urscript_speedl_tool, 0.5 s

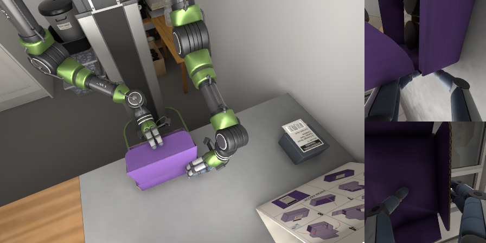R -118 562 262, 43 -23 -87, -10 -97 21, 72, tips 0 -43 145, 12 46 146, -12 46 147. L -20 707 239, -75 62 -23, 59 79 19, 13, tips 0 15 145, 12 -14 146, -12 -15 147. Base. Camera 753, -7 83 56, 100 8 0

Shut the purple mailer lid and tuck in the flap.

speedl(in_tool([0.000, -0.004, -0.002, 0.04, 0.01, 0.01]), a=5) # right
rq_move(118) # right
set_thumb([0.000, -0.005, 0.000]) # right
set_index([0.000, 0.000, 0.001]) # right
set_middle([0.000, -0.003, 0.000]) # right
speedl(in_tool([0.000, 0.000, 0.000, 0.00, 0.00, 0.00]), a=5) # left
rq_move(229) # left
set_thumb([0.000, 0.000, 0.000]) # left
set_index([0.000, 0.000, 0.000]) # left
set_middle([0.000, 0.000, 0.000]) # left
set_base([0.000, 0.000, 0.000])
